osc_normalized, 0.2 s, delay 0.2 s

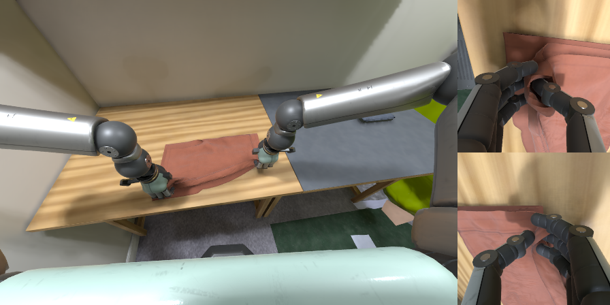R 503 -161 36, 34 3 -94, -94 -5 -34, 6, tips 0 -8 143, 23 6 146, 0 16 148, -23 9 146. L 392 222 34, 18 2 -98, 98 7 18, 5, tips 0 8 143, 23 -4 145, 0 -15 148, -23 -7 146. Base. Head -3 52. Camera 129 -4 573, 61 -3 -79, -5 -100 0

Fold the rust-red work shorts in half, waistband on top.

[-0.017, 0.000, 0.007, 0.001, 0.038, 0.000, 0.15, 0.000, 0.000, 0.000, 0.000, 0.027, 0.001, 0.000, 0.014, 0.000, 0.000, 0.010, -0.001, -0.013, -0.001, 0.007, -0.003, 0.020, -0.005, 0.14, 0.000, 0.007, 0.001, 0.000, -0.034, 0.002, 0.000, 0.000, 0.000, 0.000, -0.008, -0.004, 0.000, 0.000, 0.000, 0.000, 0.000]
